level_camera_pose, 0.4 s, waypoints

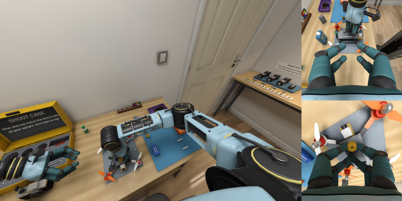R -156 580 207, -1 100 6, -100 -1 0, 18, tips 18 -16 129, 19 18 130, -19 4 130, -19 -7 130. L -318 467 144, 72 62 32, 41 0 -91, 26, tips 19 21 131, 19 -21 131, -19 -21 131, -19 21 131. Base. Camera 1456, 0 67 75, 100 0 0
R461645302499600506400499500018t500500500i500500500m500500500r500500500 L420617286572562532541500409026t500500500i500500500m500500500r500500500 B500500500

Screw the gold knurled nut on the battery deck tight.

R461645302499600507400499500039t501488501i500512500m500519500r500484500 L420617286572562532541500409025m500499500r500501500
